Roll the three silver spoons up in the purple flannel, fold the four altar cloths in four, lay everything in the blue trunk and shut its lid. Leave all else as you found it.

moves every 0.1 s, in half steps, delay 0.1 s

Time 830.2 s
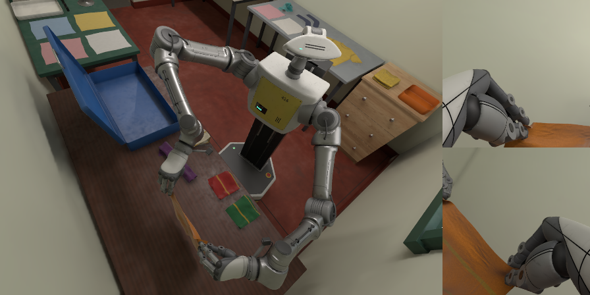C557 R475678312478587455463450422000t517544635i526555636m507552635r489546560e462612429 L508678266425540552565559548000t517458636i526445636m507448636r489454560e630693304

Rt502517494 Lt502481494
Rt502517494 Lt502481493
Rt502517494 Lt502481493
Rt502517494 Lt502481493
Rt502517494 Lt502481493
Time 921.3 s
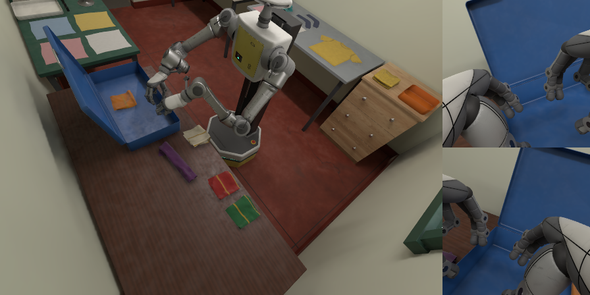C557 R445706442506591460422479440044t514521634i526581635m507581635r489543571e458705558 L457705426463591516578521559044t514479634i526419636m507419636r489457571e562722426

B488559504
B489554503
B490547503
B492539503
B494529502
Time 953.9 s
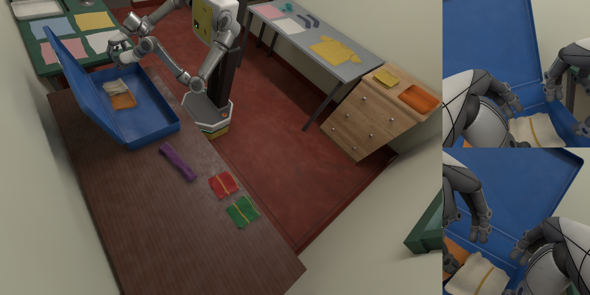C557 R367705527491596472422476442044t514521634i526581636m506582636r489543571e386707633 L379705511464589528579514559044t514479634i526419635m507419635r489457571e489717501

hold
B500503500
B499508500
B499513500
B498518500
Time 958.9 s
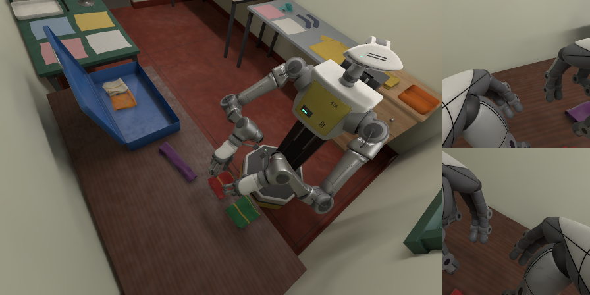C557 R525705348492596471423476441044t514521634i526581636m506582636r489543571e542707454 L537705332463589528578514561044t514479634i526419635m507419635r489457571e647717324

hold
R514512511497498500500t500498500i500502500m500502500 L517512511496500502500t500503500i500498500m500497500
R527526524492498501500i500501500m500501500 L528524522492500507500t500502500m500498500
R532532530489498501500t499496500i500504500m500503500 L535532527489498507500t499504500i500496500m500496500
R533530529490498503500t500499500i500501500m500501500 L535530527489498507500t500502500i500498500m500499500
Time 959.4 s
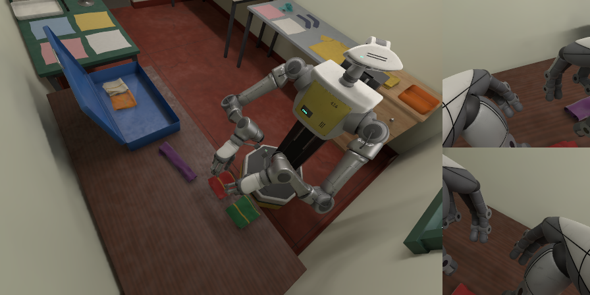C557 R529710351492594467424473441048t513519634i526583636m507583636r489543571e545713460 L542709335460589523577519561048t513481634i526417635m507417635r489457571e653722327

R532534528492498501500t499496500i500504500m500504500 L535534527491500505500t499504500i500496500m500496500
R532534528490498500500t500499500i500501500m500501500 L534534524492500507500t500502500i500499500m500499500
R532534528490498500500t499496500i500504500m500504500 L534532524492500507500t499504500i500496500m500496500
R533532526492496501500t500499500i500501500m500501500 L535532527491500505500t500501500i500499500m500499500
R533532526492496501500t499496500i500504500m500504500e527528547 L536532526491498505500t499504500i500496500m500496500
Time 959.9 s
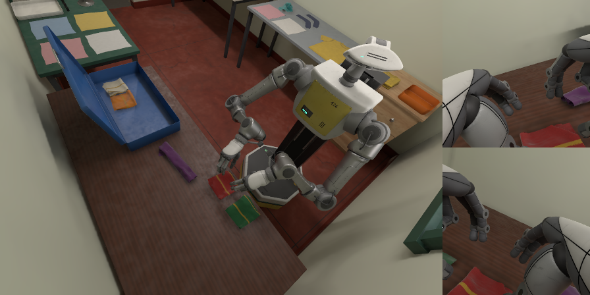C557 R537718358492591459426467442056t513515634i526587636m507587636r489543571e553722471 L550718341455588516576529559057t513486634i526412635m507412635r489457571e664731333

R532532528489498501500t500499500i500501500m500501500e530526549 L534534524489498507500t500501500i500499500m500499500
R532534528489498501500t499496500i500504500m500504500e536528548 L533534526489500507500t499504500i500496500m500496500
R533534526492496501500t500499500i500501500m500501500e540528547 L534532524491500505500t500501500i500499500m500499500
R533532526492496501500t499496500i500504500m500504500e541526545 L534532524492500507500t499504500i500496500m500496500
R529530525492498501500t499494500i500506500m500506500e539524544 L533530523492500507500t499505500i500495500m500494500
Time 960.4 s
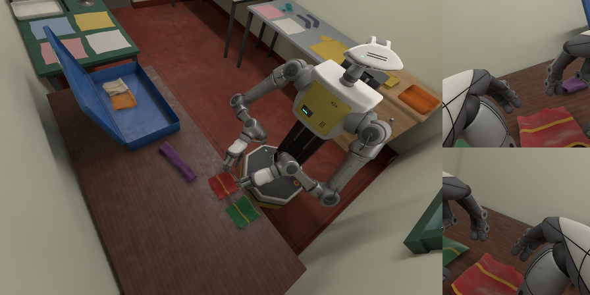C557 R546727364492587451428461443063t512511634i526591636m507591636r489543571e563730484 L559727347449586507573538557064t512489634i526409635m507409635r489457571e677738340

R519520518 L520520516495500503500t499505500i500495500
R508506506497500500500 Lm500497500
hold
hold
hold
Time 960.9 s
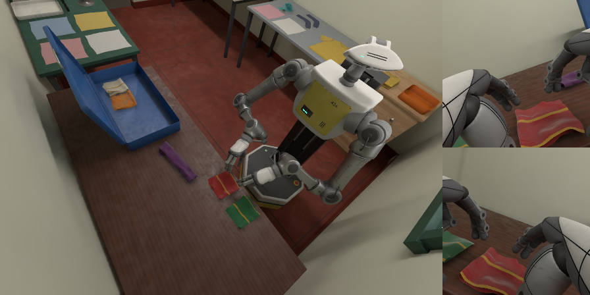C557 R548730366492585449428459444074t511506634i526596636m507596636r489543571e566732487 L561730349448585505572541556074t511494634i526404635m507404635r489457571e681739343

L503498502
hold
hold
hold
R504516495498498499500 L497516500500500503500
R503532490496498499500 L492532501502500504500e515504507
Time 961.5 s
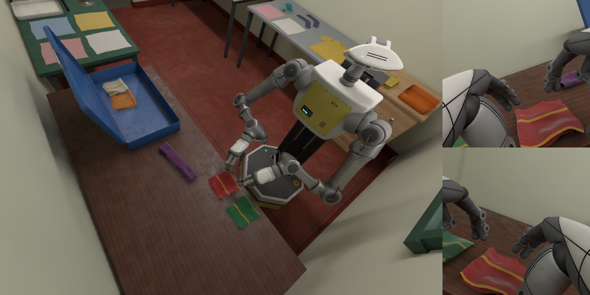C557 R548730366492585448428459444074t511506634i526596636m507596636r489543571e567732488 L561730349448585505572541556074t511494634i526404635m507404635r489457571e682740343

R501540488494498498500 L490540500503502505500
R501538488494498498500 L492538501503502505500
R502534491496498499500 L494534501502502504500
R502528494496498499500 L496528502
R501524498 L497524500
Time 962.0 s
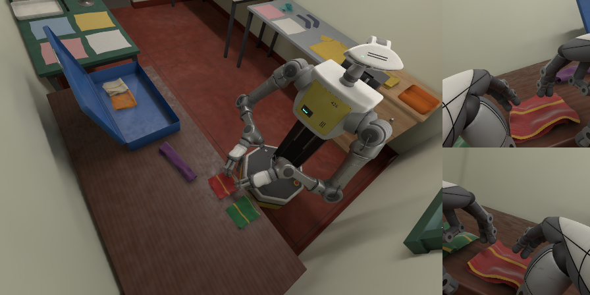C557 R548739363494583445428458444074t511506634i526596636m507596636r489543571e573735489 L558740349445583508572542556074t511494634i526404635m507404635r489457571e685741346

R501522498 L499522502502500501500
R500520500e503502502 L502520501
R502518501 L502518501
R502516501 L502516501
R503514500 L502514501
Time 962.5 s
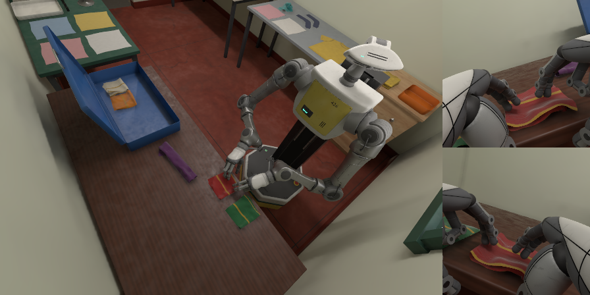C557 R548745362495583444428458444074t511506634i526596636m507596636r489543571e575736490 L558745349445583508571542556074t511494634i526404635m507404635r489457571e687742349

R502510501 L502510501
R502508501 L500508500
R502506501 L502506501
R502504501 L503504500
R503502502 L504502501
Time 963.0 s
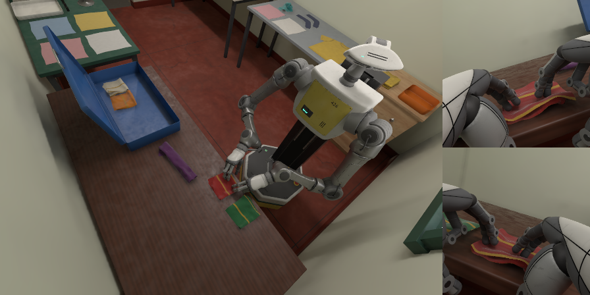C557 R548748362495583444428458444074t511506634i526596636m507596636r489543571e576737490 L558748349445583508571542556074t511494634i526404635m507404635r489457571e688743350

R503502502i500499500m500499500 L503502502499500502500t500499500i500501500
R505502504499500502500t500502500m500498500 L505502504498500503500m500502500
R508502506496500505500t500507500i500497500m500495500r500501497 L508504506498500503500t500498500i500502500
R514504508495500506500t500501500i500499500m500497500r500501500 L514504508495500506500t500497500i500502500
R514504511494500508500t500502500i500498500 L514504511493500509500t500492500i500504500m500504500r500500498e522506520
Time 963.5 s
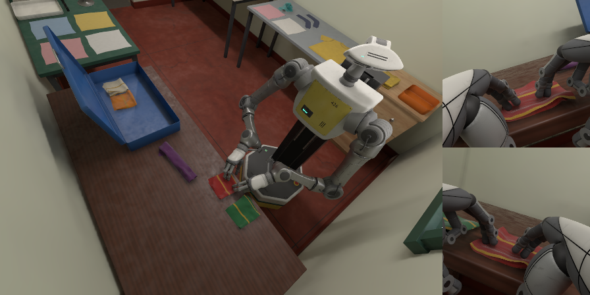C557 R549749363493582443429455445069t512510634i526594636m507596636r489544570e580738492 L559749350443582507571545555072t511493634i526406635m507404635r489457571e690744352

R516504512491500511500t500499500i500499500r500499502 L516504512491500511500t500499500i500501500m500503500r500500501
R516504512490500513500t500501500m500499500 L516504512491500511500t500497500i500503500r500499500
R514504511491500511500t500506500i500497500m500497500r500500498 L515504510491500511500t500502500i500500501m500503500r500500501
R511504509491500511500t500501500r500500499 L511502509493500512500t500499500i500501500m500502500
R508502506491500511500i500499500m500499500 L508502506493500512500i500501500m499500500
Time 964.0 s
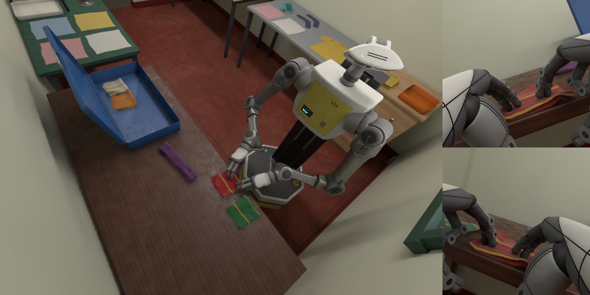C557 R552750366485576437434445448064t512512634i526592636m507594636r489544570e591742496 L562750353435576501566555551065t512489634i526408636m507407635r489456571e697746361

R509504505491500511500t500505500i500497500m500496500r500500499e545512505 L508504506491500511500t500494500i500504500m500502500r500500499
R508502506489500511500t500501500i500498500m500497500r500500501e550514501 L508502506490500513500t500499500i500501500m500501500r501500500e515506540
R508502506489500511500t500501500i500499500m500499500 L508502506490500513500t500499500i500502500m500505500r500500501e514506537
R508502506490500513500t500505499i500496500m500496499r500500499 L508502506492500514500t500498500i500502500m500502500r500500501e512504543
R508502503489500514500t500502500i500497500m500497500r500500501 L508500503490500515500t500492500i500504500m500503500r500500497e508504557
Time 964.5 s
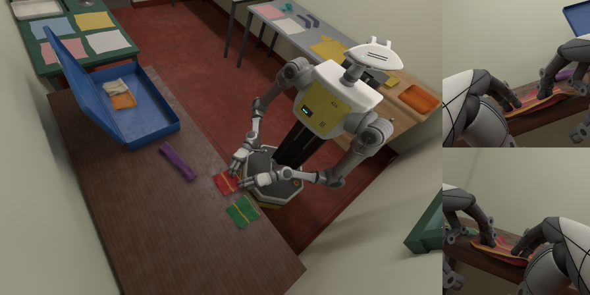C557 R554750367478569431440434454060t512514634i526589636m507591636r489543571e605745496 L563750354428569495559566546059t513486634i526411636m507410635r489457572e701747371

R506498502488500516500t500501500i500499500m500498500 L506494502489500517500t500498500i500502500m500502500r500500499e500506587
R506504505490500513500t500505500i500497500m500496500r500500499 L506502505490500513500t500499500i500501500e491502605
R505506504t500499500i500499500m500498500r500501500e572504467 L505510507t500503500m500502500r500500502e491500577
R503504502t500499500i500500499r500500501e516500492 Lm500502500
Ri500501500r500500501e477500513
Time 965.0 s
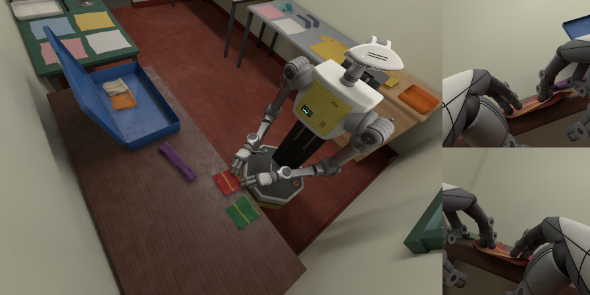C557 R555751367472561426447426459052t513517634i526585636m507587635r489544571e624747489 L565751355421561490552574541054t513484634i526414636m507412635r489457571e700748389

R500502500499500502500t500501500i500499500m500497500e448496528 L500500500499500502500t500499500i500501500m500502500e504500482
R501502498498502506500t500505499i500497500r500500499e391486551 L502502501493500505500t500496500i500502500r500500499e515500436
R503502502491500511500t500501500i500499500m500499500e363476560 L502502501491500511500t500499500i500501500m500501500r499500500e521498405
R502500504491498508500m500498500 L503500500m500502500r499500500
Rm499497499 L503498500499502504500m500503500r500500501
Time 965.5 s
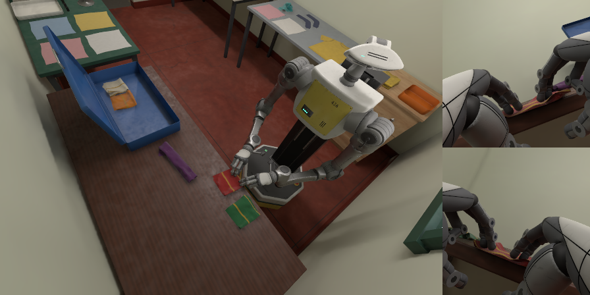C557 R555752368468557424451422462051t513518634i526584635m507587636r489544571e602744499 L564752354419557487549579538052t513482634i526415636m507413635r489457571e703747376

Rr500500501 Lr501500500
L502498501m500504500
Rm500498500
R500496500501500498500t500497500i500503500m500501500 L499496502501500498500t500503500i500498500m499500500
R498484499504500495500m500502500e534508486 L498486503504502495500i500497500m499499500
